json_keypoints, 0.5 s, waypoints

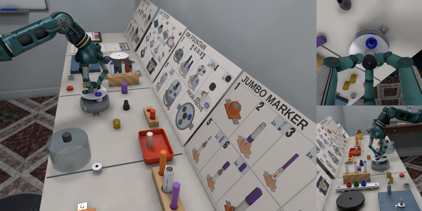R 488 102 942, 0 0 -100, -100 -8 0, 27, tips 0 -22 151, 19 11 152, -19 11 151. Camera 447 -706 1361, 31 78 -55, 94 -34 4
{"arm": {"points": [487.9, 102.0, 1061.7, 511.5, 103.8, 941.7, 464.7, 100.1, 941.6], "thumb": [0.0, -21.5, 151.5], "index": [19.4, 11.2, 151.8], "middle": [-18.6, 10.8, 151.4]}}

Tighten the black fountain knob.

{"arm": {"points": [487.7, 101.6, 1061.5, 500.2, 94.7, 941.5, 475.5, 108.4, 941.5], "thumb": [0.0, -2.7, 142.2], "index": [-4.3, -2.8, 137.7], "middle": [5.3, -3.2, 137.0]}}
